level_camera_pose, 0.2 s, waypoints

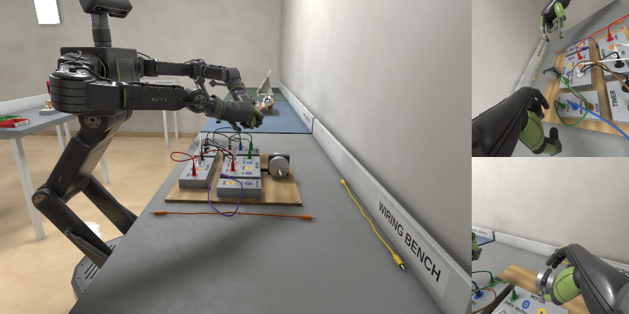R 36 217 935, 28 76 59, 94 -35 1, 44, tips 15 18 125, 23 76 125, 6 78 125, -10 40 66, -21 39 60. L 29 269 1219, 5 100 -4, -52 6 85, 25, tips 16 -18 108, 17 -73 108, 6 -43 74, -10 -40 66, -21 -39 60. Base. Camera 407, 0 33 94, 100 0 0
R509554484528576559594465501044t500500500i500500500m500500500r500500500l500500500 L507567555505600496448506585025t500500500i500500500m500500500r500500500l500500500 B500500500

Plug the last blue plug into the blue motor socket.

R510554489528575559595469494026t500509500i500491500m500488500 L508569560505600496454506589015t501491499i500505500m500500501l501500500
